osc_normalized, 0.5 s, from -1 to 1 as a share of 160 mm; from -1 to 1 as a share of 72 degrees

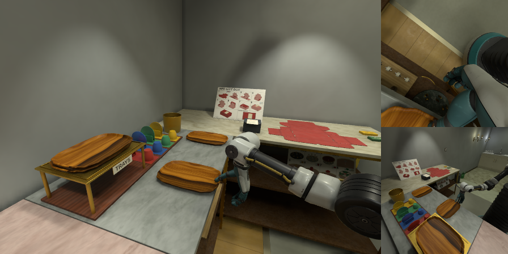R 563 -331 -15, 64 21 -74, -70 -24 -67, 85, tips 15 -4 124, 21 96 125, 4 96 125, -12 96 122, -28 97 106. Base. Camera 303 214 445, 60 -73 -32, -77 -64 2

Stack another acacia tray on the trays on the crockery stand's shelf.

[-0.209, -0.068, -0.003, 0.000, 0.000, 0.000, -0.74, 0.000, 0.000, 0.000, 0.000, 0.000, 0.000, 0.000, 0.000, 0.000, 0.000, 0.000, 0.000, 0.000, 0.000, 0.000, 0.000, 0.000, 0.000]
